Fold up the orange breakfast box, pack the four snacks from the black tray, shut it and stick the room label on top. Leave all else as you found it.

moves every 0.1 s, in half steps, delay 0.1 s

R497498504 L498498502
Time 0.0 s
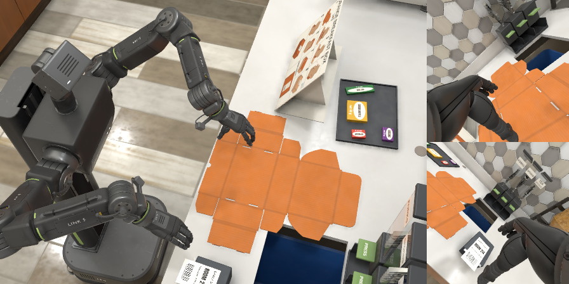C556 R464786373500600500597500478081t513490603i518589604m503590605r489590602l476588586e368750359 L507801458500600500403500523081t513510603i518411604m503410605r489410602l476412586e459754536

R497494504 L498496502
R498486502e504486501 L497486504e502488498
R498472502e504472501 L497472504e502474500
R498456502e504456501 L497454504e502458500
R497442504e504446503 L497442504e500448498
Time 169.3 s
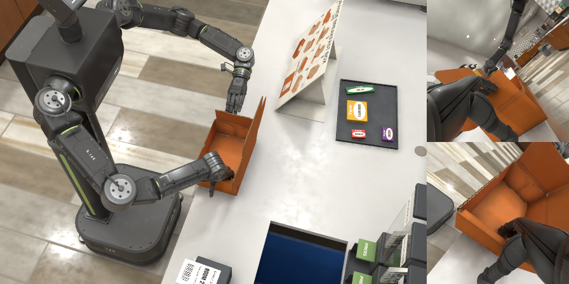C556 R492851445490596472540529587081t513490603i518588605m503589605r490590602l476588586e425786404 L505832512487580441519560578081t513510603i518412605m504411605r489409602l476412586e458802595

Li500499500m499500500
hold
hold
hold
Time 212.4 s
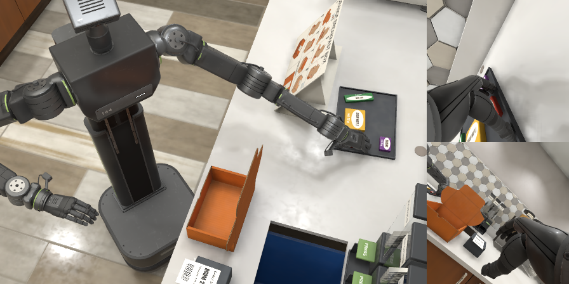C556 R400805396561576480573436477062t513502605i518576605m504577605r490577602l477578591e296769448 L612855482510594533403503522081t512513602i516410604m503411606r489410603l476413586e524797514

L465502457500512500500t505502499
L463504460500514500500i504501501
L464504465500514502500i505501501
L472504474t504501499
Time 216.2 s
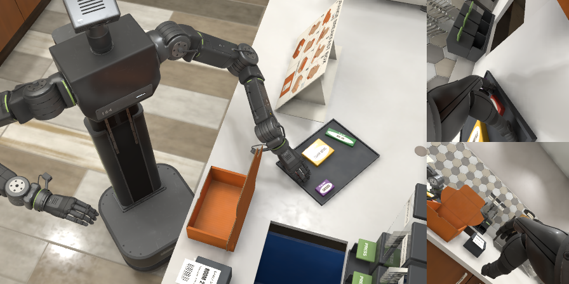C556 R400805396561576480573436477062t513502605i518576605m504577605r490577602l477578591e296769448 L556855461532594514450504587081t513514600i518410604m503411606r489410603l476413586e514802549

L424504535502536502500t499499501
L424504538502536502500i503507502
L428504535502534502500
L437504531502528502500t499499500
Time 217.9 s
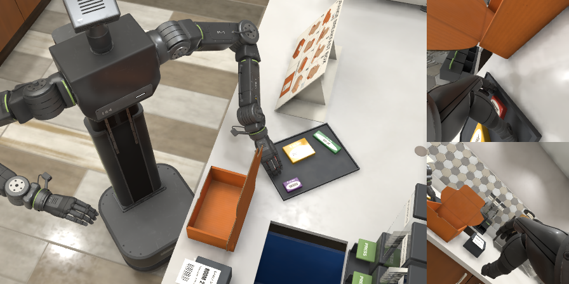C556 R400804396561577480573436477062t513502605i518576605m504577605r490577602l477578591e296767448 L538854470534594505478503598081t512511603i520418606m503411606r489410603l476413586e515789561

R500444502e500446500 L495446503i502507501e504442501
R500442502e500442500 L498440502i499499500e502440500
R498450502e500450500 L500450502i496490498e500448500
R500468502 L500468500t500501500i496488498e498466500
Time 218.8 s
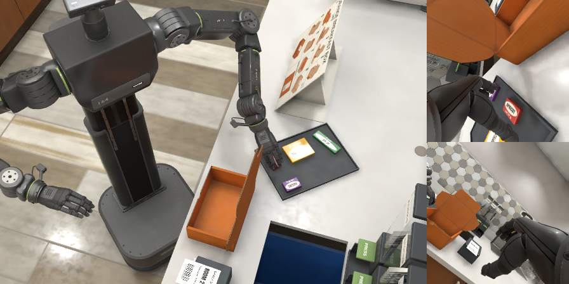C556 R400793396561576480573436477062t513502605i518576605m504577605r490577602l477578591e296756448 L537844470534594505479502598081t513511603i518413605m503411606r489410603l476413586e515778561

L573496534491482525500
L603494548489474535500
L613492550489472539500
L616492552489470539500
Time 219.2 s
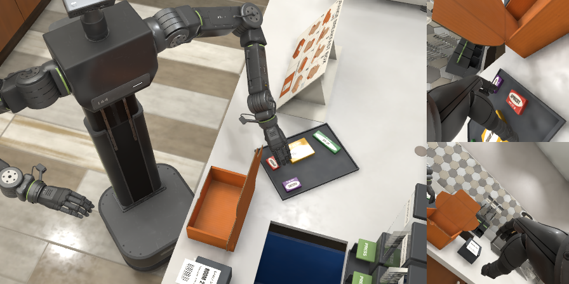C556 R400793396561576480573436477062t513502605i518576605m504577605r490577602l477578591e296756448 L548844475520598504469502595081t513511603i518413605m503411606r489410603l476413586e521767561

L613490550489470537500
L581490536491478525500
L545492519
L515494507
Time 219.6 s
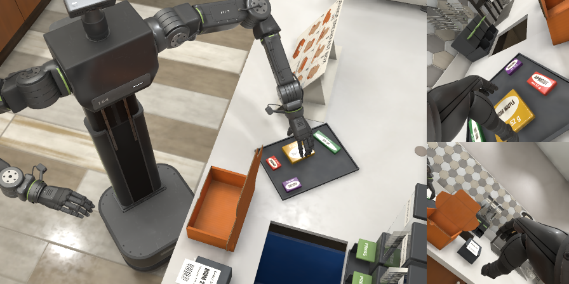C556 R400793396561576480573436477062t513502605i518576605m504577605r490577602l477578591e296756448 L564843482501600500456500590081t513511603i518413605m503411606r489410603l476413586e524760559

hold
hold
hold
L497526504
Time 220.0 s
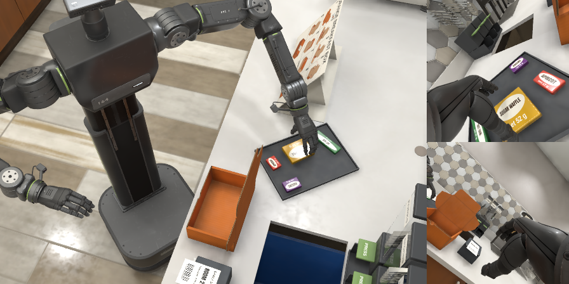C556 R400793396561576480573436477062t513502605i518576605m504577605r490577602l477578591e296756448 L565842482500600500455500589081t513511603i518413605m503411606r489410603l476413586e524760559

L495552505500502500500
L495564505
L495558503
L498538502498502500500
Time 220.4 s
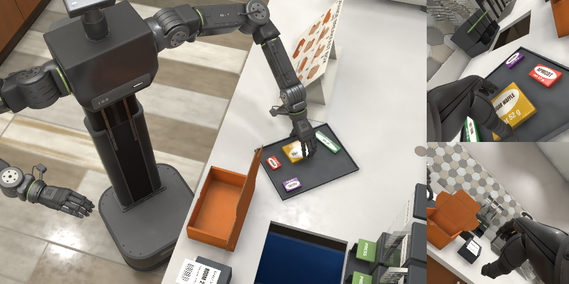C556 R400793396561577480573436477062t513502605i518576605m504577605r490577602l477578591e296756448 L565851483500600500456500590081t513511603i518413605m503411606r489410603l476413586e522768558

hold
hold
hold
Li500498499
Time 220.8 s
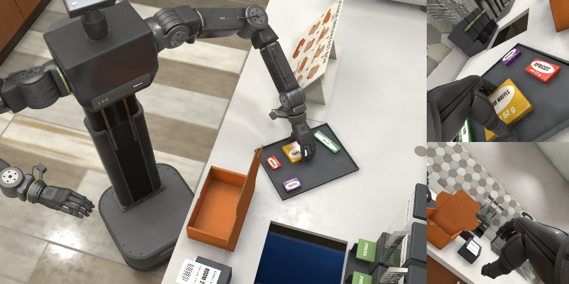C556 R400793396561576480573436477062t513502605i518576605m504577605r490577602l477578591e296756448 L565853483500600499456501590081t513511603i518412605m503411606r489410603l476413586e522770557

hold
Lt500495501i500501500m500505499r500505500l500504502
hold
Lt500492501i500499500m500504500l500505502
Lt500493500m500506500r500504499l500505502
Lt500494500m500506500l500505502
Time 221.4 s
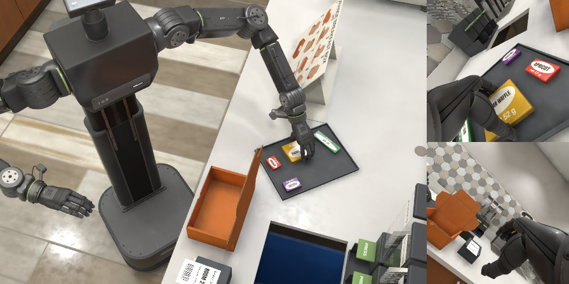C556 R400793396561576480573436477062t513502605i518576605m504577605r490577602l477578591e296756448 L565853483500600499456501590078t513505604i517415605m503415605r489415603l477419590e522770557

Lt499500500m500501500r500504500l500505501
Lt499494501i500503501m500501500l499495498
Lt499488502i500505502m500502501
Lt500483501i500507502m500504500
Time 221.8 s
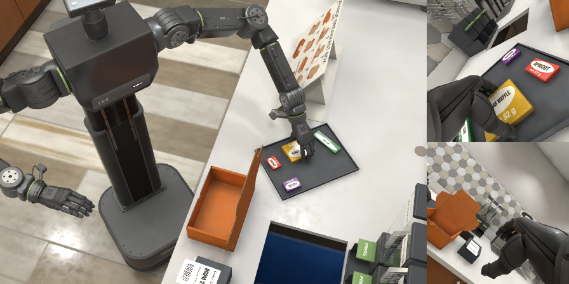C556 R400793396561576480573436477062t513502605i518576605m504577605r490577602l477578591e296756448 L565854483500600499456501590074t513502604i517414605m503417605r489418602l477425592e522770557

hold
hold
hold
L500472500t500486501
L498442502
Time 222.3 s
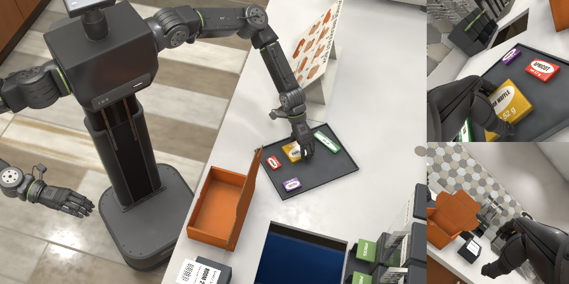C556 R400793396561576480573436477062t513502605i518576605m504577605r490577602l477578591e296756448 L565853483500600499456501590072t513500605i518415606m503417605r489417602l477421590e522770557

L493408503
L479392502
L447400500502502500500
L411418499502504500500
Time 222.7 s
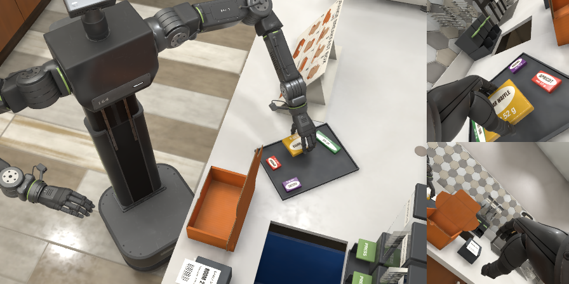C556 R400793396561576480573436477062t513502605i518576605m504577605r490577602l477578591e296756448 L563837483501600499456501590072t513500605i518415606m503417605r489417602l477421590e526751559

L380440500500506502500
L365450501500508502500
L363462494500510502500
L365470485500512502500
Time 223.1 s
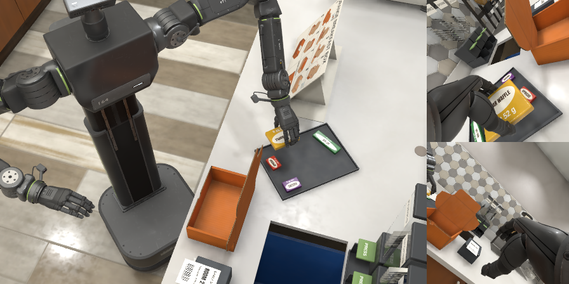C556 R400793396561576480573436477062t513502605i518576605m504577605r490577602l477578591e296756448 L543829482501600500460500592072t513500605i518415606m503417605r489417602l477420590e526735559

R498498502 L368482467500514502500
L371490451500516502500
L375496438500520502500
L383496429500522502500
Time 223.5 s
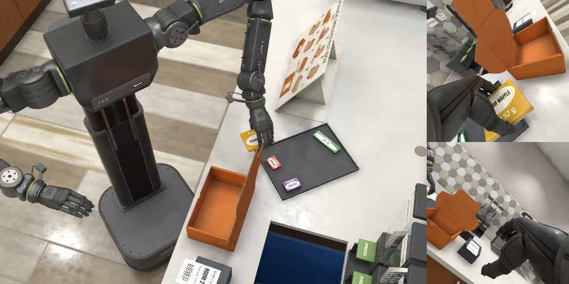C556 R400793396561576480573436477062t513502605i518576605m504577605r490577602l477578591e296756448 L521826475501600500468500595072t513500605i518415606m503417605r489417602l477420590e526742559

L400496416500526502500
L419496399500530502500
L440496385498534502500
L455496373498538500500e496630402
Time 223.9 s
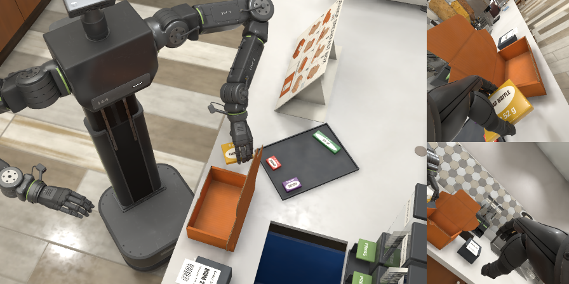C556 R400793396561576480573436477062t513502605i518576605m504577605r490577602l477578591e296756448 L507826460500600500483500599072t513500605i518415606m503417605r489417602l477420590e526765553

L464496369498540500500
L468494366498540500500
L468494366498540500500
L470494366498538500500
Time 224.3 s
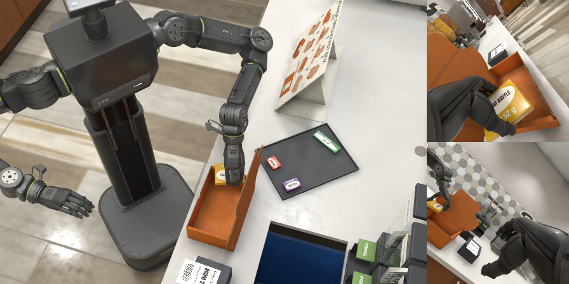C556 R400793396561577480573436477062t513502605i518576605m504577605r490577602l477578591e296756448 L502826441499600500503500600072t513500605i518415606m503417605r489417602l477420590e525779538

L470496368498538500500
L473504373498536500500
L479536396498530500500
L485568426498522500500
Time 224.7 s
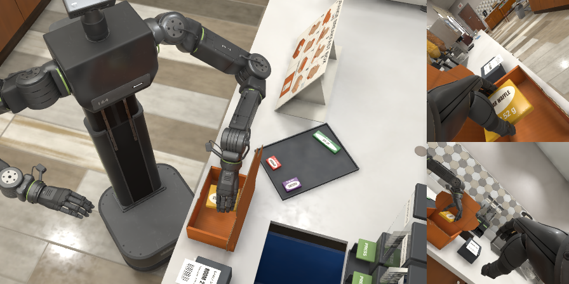C556 R400793396561577480573436477062t513502605i518576605m504577605r490577602l477578591e296756448 L497827416499600500527500596072t513500605i518415606m503417605r489417602l477420590e521787511

L491584460
L497584485
L502580498t499487500i499505501
L503574505
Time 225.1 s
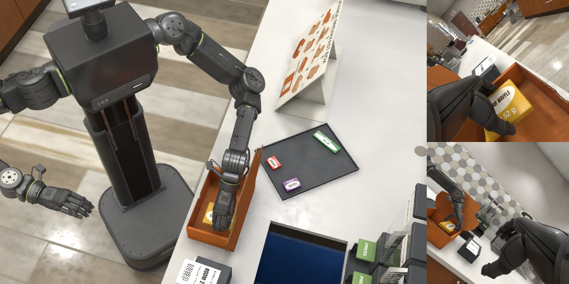C556 R400793396561576480573436477062t513502605i518576605m504577605r490577602l477578591e296756448 L495841411499600500532500595072t513501605i517415606m503417605r489417602l477420590e517792505

L503562505
L501548504
L502538502
L502532502
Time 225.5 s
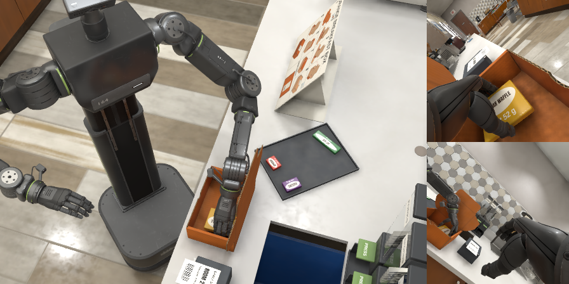C556 R400793396561576480573436477062t513502605i518576605m504577605r490577602l477578591e296756448 L495850411499600500532500595072t512501604i517416606m503418605r489418602l477420590e514795505

L502522502
hold
L499502504498500498500
hold
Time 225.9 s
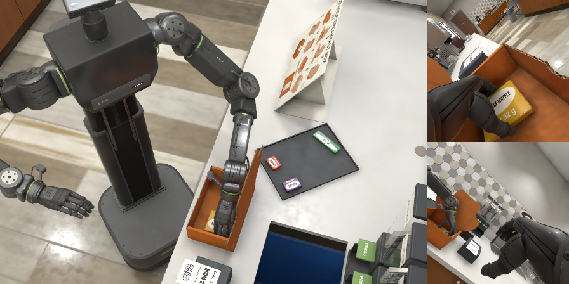C556 R400793396561576480573436477062t513502605i518576605m504577605r490577602l477578591e296756448 L496853411499600500531501595072t512501604i517416606m503418605r489418602l477420590e513796505

Lt501485501i500503501m501504501
L502500502
Lt500493501i500501500m500502500r500501500
Lt499501500i500501500m500500499r500501500l500499500
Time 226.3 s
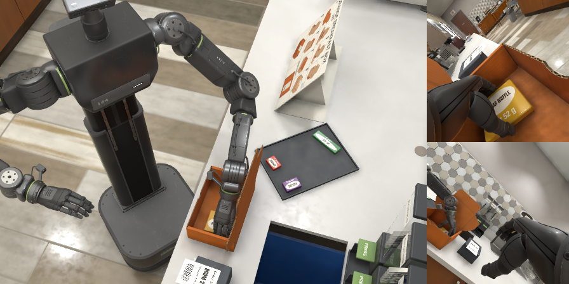C556 R400793396561576480573436477062t513502605i518576605m504577605r490577602l477578591e296756448 L496853411500600499532501595072t513501605i517415606m503417605r489417602l477420590e513796505

Lt499501500i500499500m500499500r500499500
Lt500501500m500498500r500498500l500498499
Lt500501500m500497500r500497500l500498499
Lt500502500m500497500r500497500l500497499
